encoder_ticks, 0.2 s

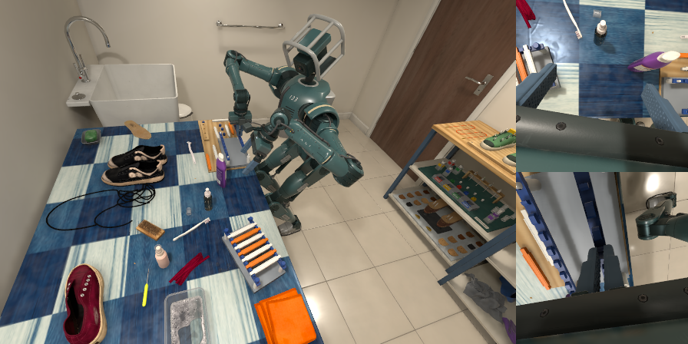R joints 108 17 -102 111 -76 78 -1, 357 -7 867, 0 1 -100, -100 -1 0, 7. L joints 94 83 -63 117 92 -89 24, 428 369 1015, 50 -8 -86, -18 -98 -1, 110. Torso joints 268. Base. Camera 622 1001 1594, -27 -67 -69, -96 28 10
3277,2245,886,3307,1185,2932,2040,7,3114,2996,1330,3384,3092,1031,2325,110,268,0,0,2048

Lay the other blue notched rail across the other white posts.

3270,2239,881,3353,1170,2914,2092,0,3114,2996,1330,3385,3092,1030,2326,110,268,0,0,2048
